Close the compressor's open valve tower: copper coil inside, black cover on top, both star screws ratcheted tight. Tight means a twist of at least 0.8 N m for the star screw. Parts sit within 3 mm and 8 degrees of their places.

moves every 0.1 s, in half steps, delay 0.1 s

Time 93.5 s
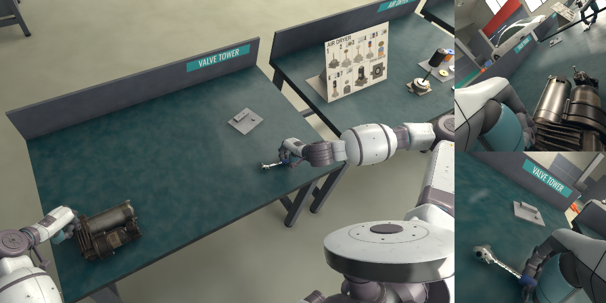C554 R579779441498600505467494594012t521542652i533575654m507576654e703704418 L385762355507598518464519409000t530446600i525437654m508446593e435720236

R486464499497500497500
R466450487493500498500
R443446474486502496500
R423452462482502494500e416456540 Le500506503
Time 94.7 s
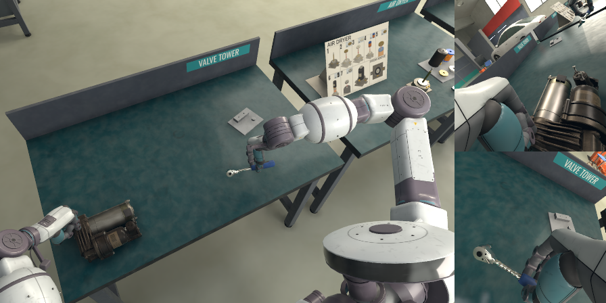C554 R540752416508595468473533591012t521542652i533575654m507575653e658685433 L385762355507598518464519409000t530445600i525437654m508446593e435720236

R407466452475504495500e398480501
R405472451476504493500e399492500
R401478449475502495500e395496495
R400488447475502495500e398504493
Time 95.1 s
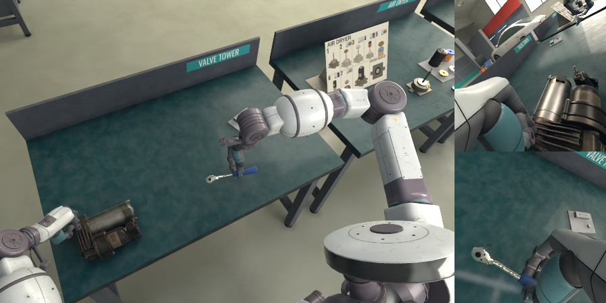C554 R521745404511587452477549584012t522542652i533574654m510575654e636681433 L385762355507598518464519409000t530445600i525437654m508446593e435720236

R401494449474504493500e397508488
R401502449474504493500
R400506447475504495500
R400514447475504495500
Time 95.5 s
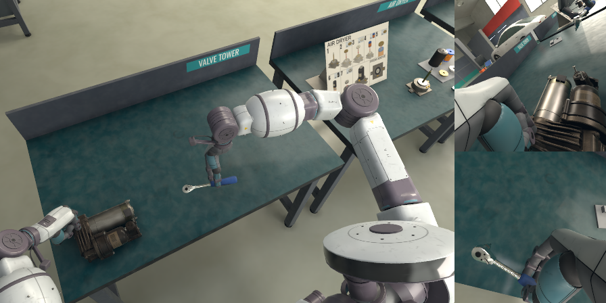C554 R501742391514576436482565573012t522542652i533574654m510575654e613683431 L385762355507598518464519409000t530445600i525437655m508446593e435720236

R400514447475504495500e400530473
R400516447474504493500e401532467
R400514445473504496500e407536465
R402516446473504496500e409542461 Li499492501
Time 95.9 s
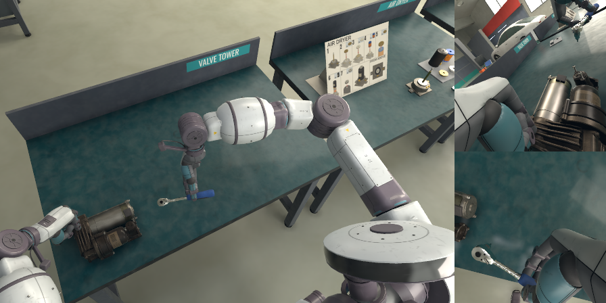C554 R481744378516561423488579560012t522542652i533575654m510575654e591690425 L385762355507598518464519409000t530445600i525437655m508446593e435720236

R403516448475504495500e408540454
R404514449476504493500e407540447
R411514451478504495500e417536446
R430514462482504497500
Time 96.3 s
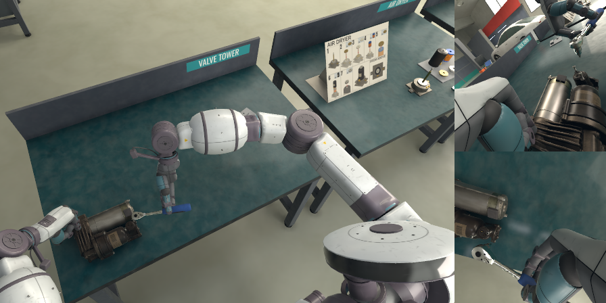C554 R461745366517546413493589545012t522542652i533575654m510575654e571698415 L385762355507598518464519409000t530445600i525437654m508446593e435720236

R453510477487502497500
R475506492
hold
R494504502498502501500
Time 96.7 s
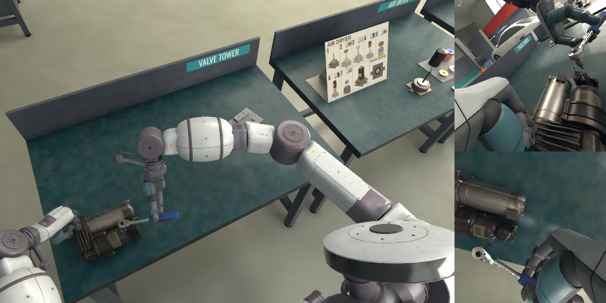C554 R453746360517539409495592538012t522542652i533575654m510575654e560703407 L385762355507598518464519409000t530445600i525437654m508446593e435720236

hold
R495506504500502500500
R496506498500508500500t503541480
R497506490498514501500 Li498492501
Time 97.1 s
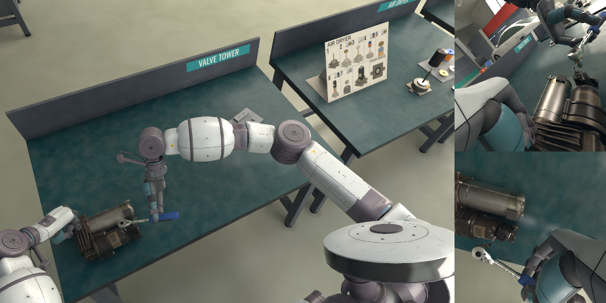C554 R453746360515538409495592538012t522542652i533575654m510575654e561703407 L385762355507598518464519409000t530445600i525437654m508446593e435720236

R498506481498524501500
R499506477497532503500
R500506472497536503500
R500506469497538503500e544492531
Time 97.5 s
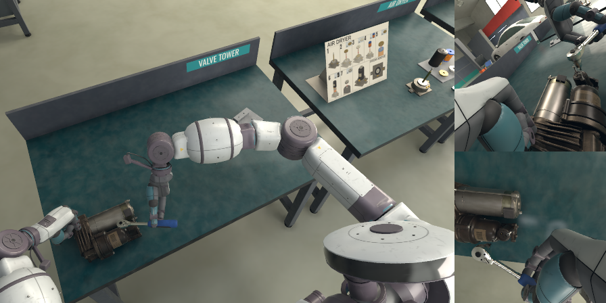C554 R453746355497537407501593537012t522542652i533574654m510575654e567704412 L385762355507598518464519409000t530445600i525437654m508446593e435720236

R497506468497538503500e536486525
R495506468497538503500
R490506469498538501500
R487504469499538498500
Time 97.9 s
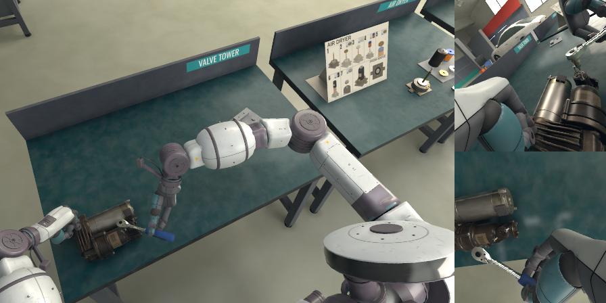C554 R452747348471536411509593535012t522542652i533574654m510575654e575701418 L385762355507598518464519409000t530445600i525437654m508446593e435720236

R485502469499538498500
R482504468500538500500
R480504470500538500500
R479504471500538500500e490446485
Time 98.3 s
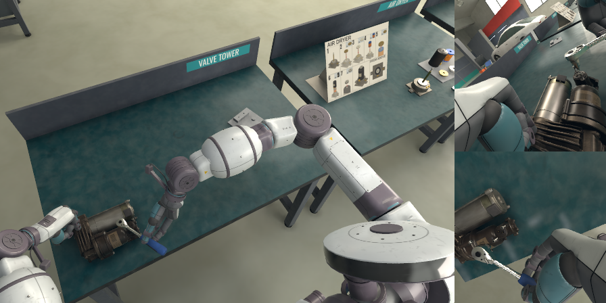C554 R449746341447535423518593530012t522542652i533574654m510575654e577695418 L385762355507598518464519409000t530445600i525437654m508446593e435720236

R474504472499540498500e481442477
R473504473499540498500e476440471
R470504476500538500500e470438463
R468504477500538500500e466434455
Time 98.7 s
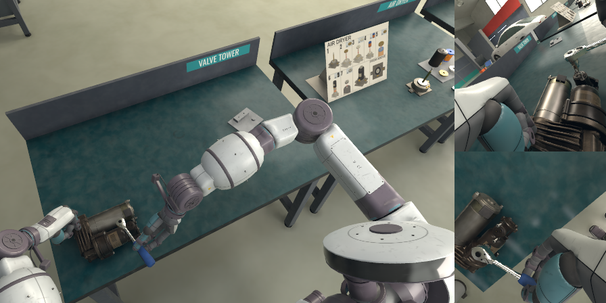C554 R444747335427535441526594523012t522542652i533574654m510575654e574684414 L385762355507598518464519409000t530445600i525437654m508446593e435720236

R469504478499536498500
R472506479499534498500
R476502486502526499500e472466463 L495542504
R482504491502518499500e477488475
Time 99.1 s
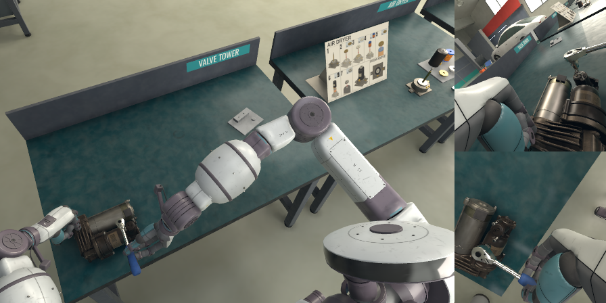C554 R438747331414535461531594516012t522542652i533574654m510575654e566672404 L385762355507598518464519409000t530445600i525437654m508446593e435720236

R487504500499510498500 L495540504
hold
hold
hold
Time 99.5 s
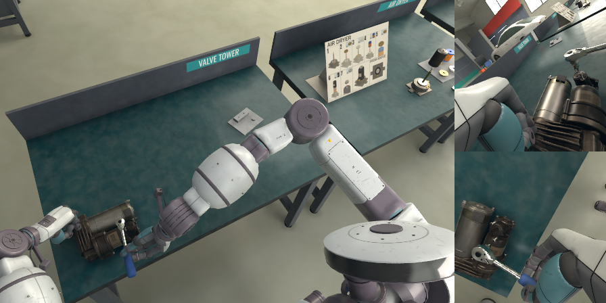C554 R436746330412535467532594514012t522542652i533574654m510575654e564671401 L385762355507598518464519409000t530445600i525437654m508446593e435720236

hold
hold
R494506502
R494508502
R494508502502500499500
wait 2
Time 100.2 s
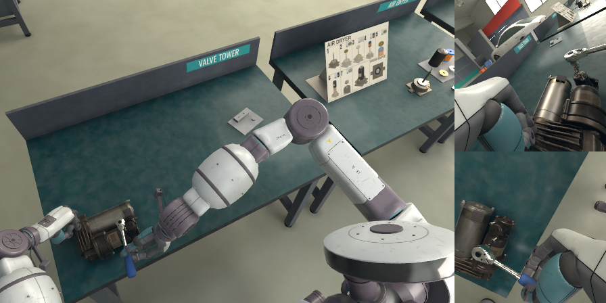C554 R436747330413535467532594514012t522542652i533574654m510575654e563671401 L385762355507598518464519409000t530445600i525437654m508446593e435720236

hold
R498510507e502516509
R501514507e503524513
R501516507e504526515
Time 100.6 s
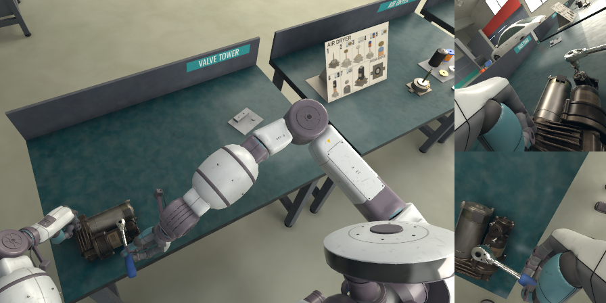C554 R437748331413536467533593514012t522542652i533574654m510575654e564672402 L385762355507598518464519409000t530445600i525437654m508446593e435720236

R495512504e500524510
R494512502
R494512502
hold
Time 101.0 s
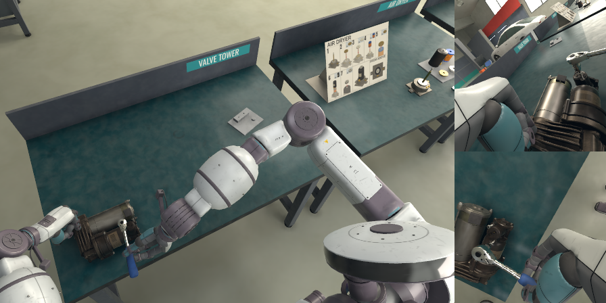C554 R437749331413536467533593514012t522542652i533574654m510575654e564677404 L385762355507598518464519409000t530445600i525437654m508446593e435720236

hold
hold
R494506505492500496500
R492506506482500494500
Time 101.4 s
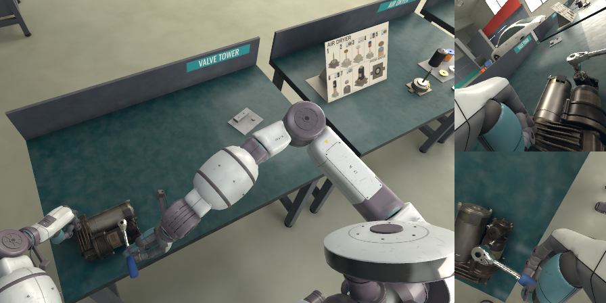C554 R437750331413536467533593514012t521542652i533574654m510576654e564677404 L385762355507598518464519409000t530445600i525437654m508446593e435720236

R494506508478500492500
R491504508478502492500
R483504501485512494500 Li499492501
R470506491495528497500e474500480
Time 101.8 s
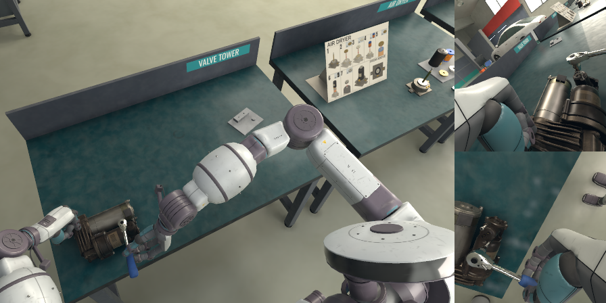C554 R437749331414535463538593499012t518542652i533573653m510577654e565684408 L385762355507598518464519409000t530445600i525437654m508446593e435720236

R453508484499546498500e453512461 Le500506503
R443510484500556500500e438538453
R448508491500550500500t508541481m497478490e443546456 L495542504
R463506496500534500500e459548469
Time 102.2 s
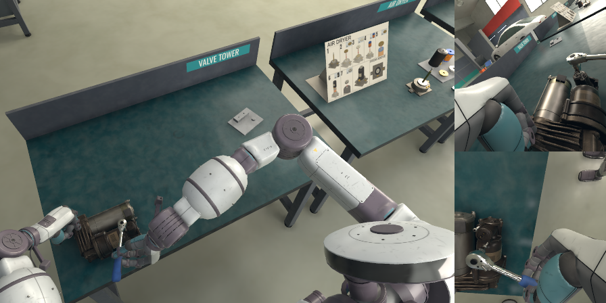C554 R428750329407535493536592487012t518542652i533572653m510577654e556688401 L385762355507598518464519409000t530445600i525437655m508446593e435720236

R495504504498500501500e502550512
R526508510497466500500e539550548
R545504520497444500500 Li498493501
R551506528498434501500 L497540505
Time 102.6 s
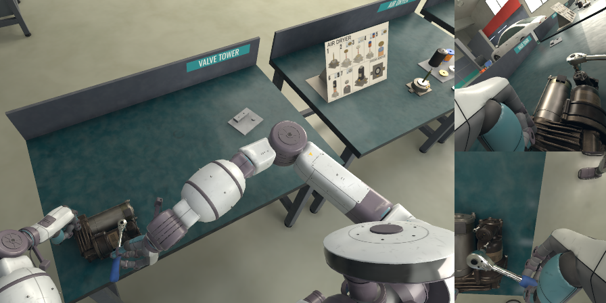C554 R430750329407535487537592489012t517542652i533572653m507577654e555697402 L385762355507598518464520409000t530445600i525437654m508446593e435720236

R553508537498428501500e572538563
R548506543497428500500e561538549
R542506548499428498500t510541481m500478489
R533506553499428498500 Li498492501
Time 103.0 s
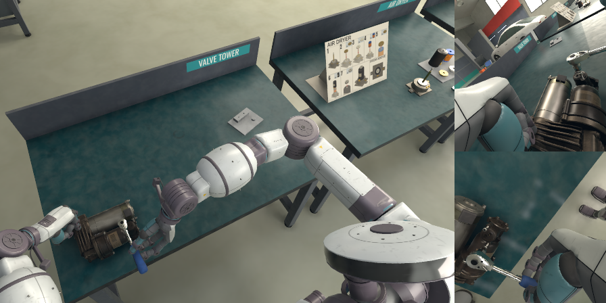C554 R442749335425535444537592509012t517542652i533572653m507577654e569705414 L385762355507598518464519409000t530446600i525438654m508446593e435720236

R528508560499426498500
R523508569497422500500
R514508574497420500500
R501506577499418498500t511541480
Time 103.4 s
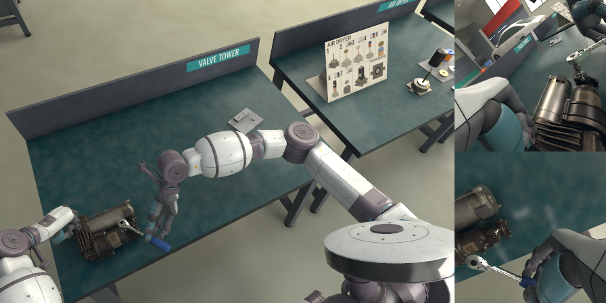C554 R451750347466535413527593527012t517542652i533572653m507577654e573715416 L385762356507598518464519409000t530446600i525438654m508446593e435720236

R490506573500420497500
R482506564500428497500e411466423 Li498491502
R482508551500442500500e418462425
R491504518502482499500
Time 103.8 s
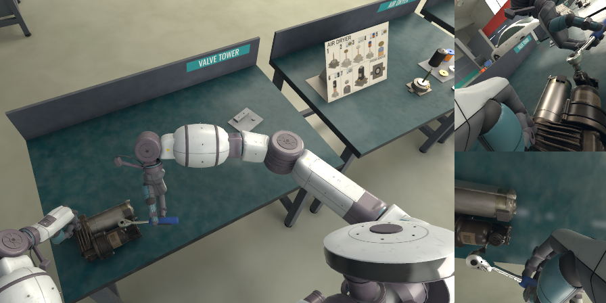C554 R452750361517534408509593536012t518542652i533572653m507577654e557713404 L385762355507598518464519409000t530445600i525437654m508446593e435720236

R503506482502524499500
R509506454502556499500
R506504438500572497500
R497504427497580497500t512541480
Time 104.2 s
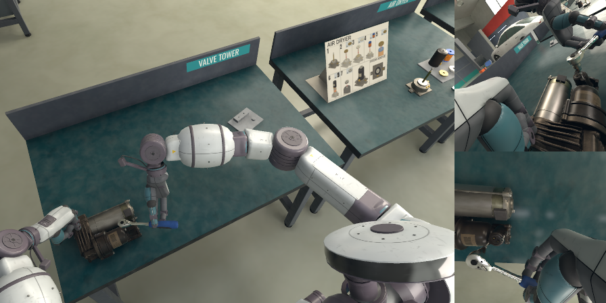C554 R453750355497536407516592535012t518542652i533572653m507577654e561712407 L385762356507598518464519409000t530446600i525438654m508446593e435720236

R486504426497582497500e554488541
R473504429497582497500e532468523
R465504435497578497500e507452505
R457504445497574497500
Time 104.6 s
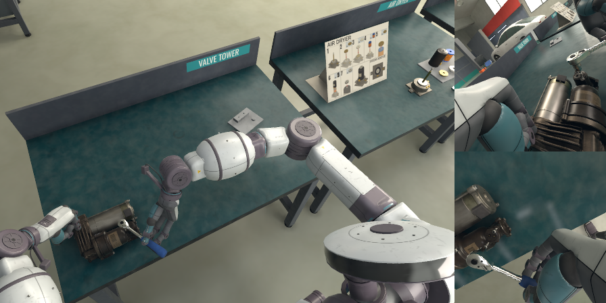C554 R448750340445535424532593520012t518542652i533572653m507577654e573710417 L385762355507598518464519409000t530445600i525437654m508446593e435720236

R452506451497570497500
R447506458497568497500
R442508464499568498500
R439508473499568498500t513542480e435478442 L495542504
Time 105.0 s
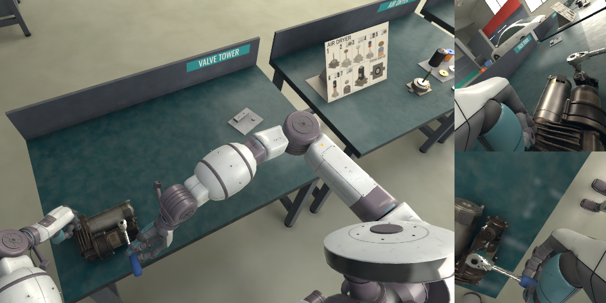C554 R437750332415535461538593501012t518542652i533572653m507577654e567697412 L385762355507598518464519409000t530445600i525437654m508446593e435720236

R439506480496564498500e430530443
R443508490496558498500e435530442
R466506497
R505506506497490500500
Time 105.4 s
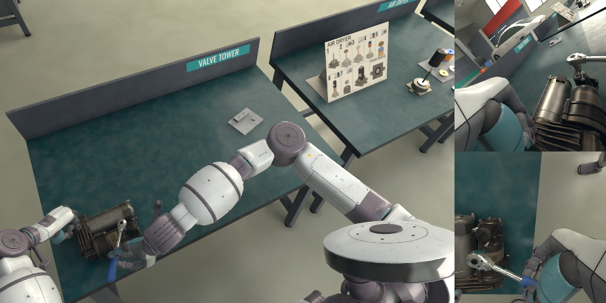C554 R426750329406535500534593485012t519542652i533572653m507577654e553695399 L385762355507598518464519409000t530445600i525437654m508446593e435720236

R540508517497454500500
R553506527497436500500
R551504533496432498500 L497540505
R549508540496430498500e566544555
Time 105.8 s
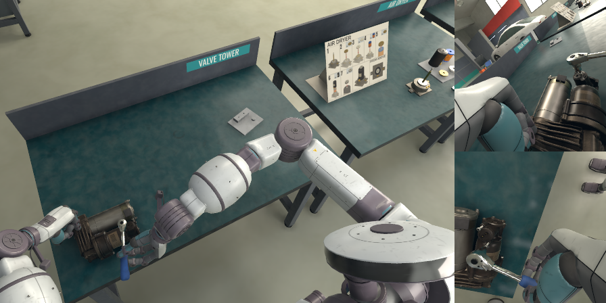C554 R435750331411535470537593497012t518542652i533572653m507577654e561700407 L385762355507598518464519409000t530445600i525437654m508446593e435720236

R544508547497430500500e555542542 L495542504
R537506552497432500500
R531508557499430498500
R525510565499424498500
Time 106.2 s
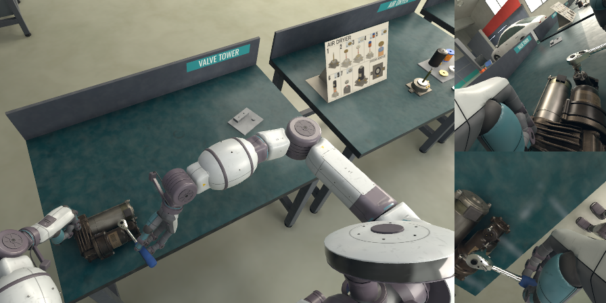C554 R446750338437535431534593516012t518542652i533572653m507577654e572709416 L385762355507598518464519409000t530445600i525437654m508446593e435720236

R518508573497420497500
R508508576497420497500
R497508578499420498500t514542480i497480491m500477489
R487510573499422498500e416480432
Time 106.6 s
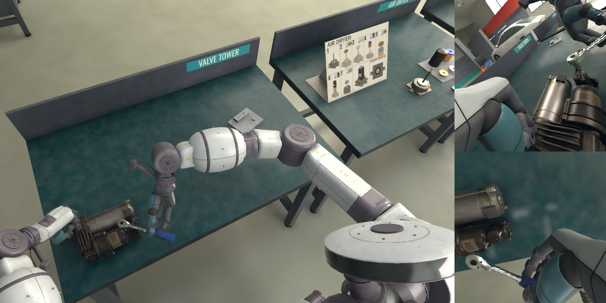C554 R452750352485535408520592532012t518542652i533572653m507577654e569715414 L385762355507598518464519409000t530445600i525437654m508446593e435720236

R483506561500434497500e409464424
R482504541500456497500e432472436
R494506505500498497500e496494495
R504508471500538497500e555510551
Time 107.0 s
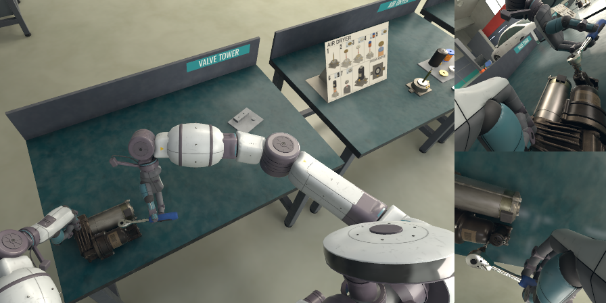C554 R452750362522535409506593537012t519541652i535571653m507577654e553710400 L385762355507598518464520409000t530445600i525437655m508446593e435720236

R508506447500564497500e584514574 L497540505
R502506433499576498500e585510570
R492504427497582497500t514543479i495480491e572500553
R480506428497582497500e548484533 L495542504
